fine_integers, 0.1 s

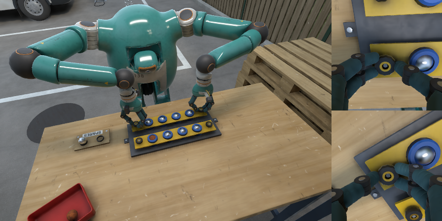R 368 -108 904, 0 0 -100, 44 90 0, 19, tips 0 -18 144, 12 18 146, -12 18 145. L 366 202 905, 0 1 -100, -9 -100 -1, 20, tips 0 19 144, 12 -18 146, -12 -19 146. Base. Camera 923 -73 1493, -70 14 -70, 24 97 -5
36771,-10795,90436,-7086,-30565,54,1917,0,-1834,14396,1151,1827,14585,-1152,1758,14526,36626,20195,90466,-31327,1429,-13,1989,0,1859,14443,1151,-1807,14615,-1152,-1874,14600,0,0,0

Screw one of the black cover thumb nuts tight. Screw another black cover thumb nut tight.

36583,-10686,90436,-14670,-27822,11,467,0,633,13204,1151,-265,13695,-1152,-138,13733,36430,20294,90466,-29976,9515,-36,452,0,335,13825,1151,-606,14215,-1151,-697,14202,4,2,1
